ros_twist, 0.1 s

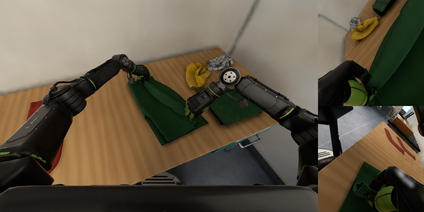R 381 -166 901, 1 0 -100, -39 92 0, 0, tips 16 44 122, 20 59 125, 4 59 125, -13 54 122, -28 56 110. L 672 97 851, 22 9 -97, -40 92 -1, 0, tips 16 -44 122, 20 -60 125, 4 -58 125, -13 -54 122, -28 -56 109. Base. Head 0 54. Camera 97 -1 1388, 58 0 -81, 0 -100 0

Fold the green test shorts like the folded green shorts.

right_twist: {linear: {x: 0.003, y: -0.009, z: -0.018}, angular: {x: 0.00, y: 0.00, z: 0.00}}
right_gripper: {position: 0.000}
right_thumb: {thumb_x: 0.000, thumb_y: 0.000, thumb_z: 0.000}
right_index: {index_x: 0.000, index_y: 0.000, index_z: 0.000}
right_middle: {middle_x: 0.000, middle_y: 0.000, middle_z: 0.000}
right_ring: {ring_x: 0.000, ring_y: 0.000, ring_z: 0.000}
right_little: {little_x: 0.000, little_y: 0.000, little_z: 0.000}
left_twist: {linear: {x: 0.001, y: -0.003, z: -0.004}, angular: {x: 0.00, y: 0.00, z: 0.00}}
left_gripper: {position: 0.000}
left_thumb: {thumb_x: 0.000, thumb_y: 0.000, thumb_z: 0.000}
left_index: {index_x: 0.000, index_y: 0.000, index_z: 0.000}
left_middle: {middle_x: 0.000, middle_y: 0.000, middle_z: 0.000}
left_ring: {ring_x: 0.000, ring_y: 0.000, ring_z: 0.000}
left_little: {little_x: 0.000, little_y: 0.000, little_z: 0.000}
cmd_vel: {linear: {x: 0.000, y: 0.000}, angular: {z: 0.00}}
head: {pan: 0.00, tilt: 0.00}
